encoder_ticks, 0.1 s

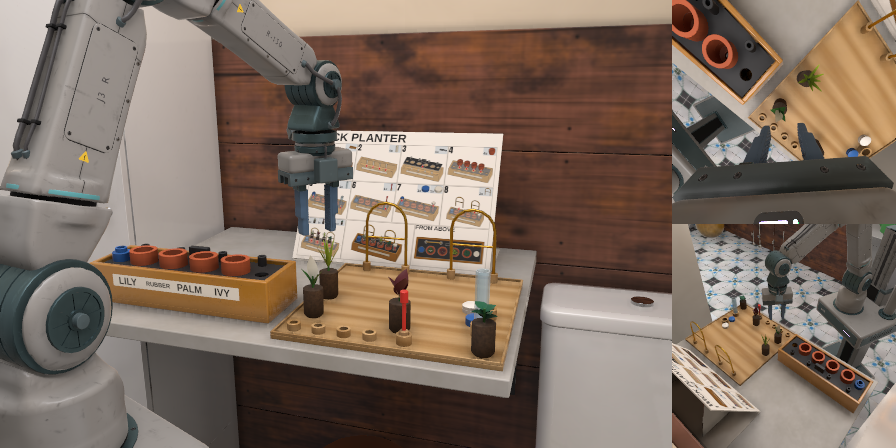R joints -11 18 -7 103 3 59 -68, 529 50 164, 0 1 -100, 95 -32 0, 38. Torso joints 492. Camera -190 -641 427, 72 65 -25, 67 -75 -2
1919,2249,1973,3220,2080,2723,1280,38,492

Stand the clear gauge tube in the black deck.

1974,2276,1950,3177,2088,2741,1251,38,492
